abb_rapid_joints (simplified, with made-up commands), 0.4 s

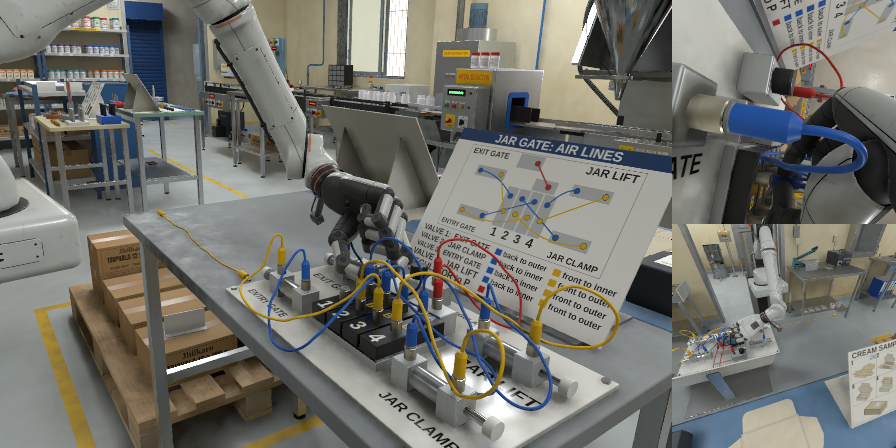R joints 7 52 98 124 -82 -75, 540 -309 72, -60 -59 -54, 67 -74 6, 0, tips 23 52 155, 27 79 157, 10 64 90, -14 61 80, -31 59 73. Torso joints 582. Base. Camera -2 -849 390, 63 72 -29, 76 -65 2
MoveAbsJ [7.1,51.6,98.4,123.8,-81.8,-74.9], v10, fine, tool0;
g_MoveTo 0.0;
Set_thumb [23.3,52.3,154.8];
Set_index [26.6,78.6,157.4];
Set_middle [9.5,63.5,89.6];
Set_ring [-14.3,60.7,80.3];
Set_little [-31.1,59.0,72.8];
Set_torso [581.7];
Set_base [0.0,0.0,0.0];

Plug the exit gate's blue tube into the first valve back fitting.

MoveAbsJ [6.7,51.3,98.4,124.5,-82.0,-75.1], v20, fine, tool0;
g_MoveTo 13.4;
Set_thumb [24.4,42.3,155.2];
Set_index [24.2,90.5,156.6];
Set_middle [8.4,61.9,104.8];
Set_ring [-14.2,58.1,89.2];
Set_little [-29.8,56.3,80.7];
Set_base [0.0,0.1,0.0];
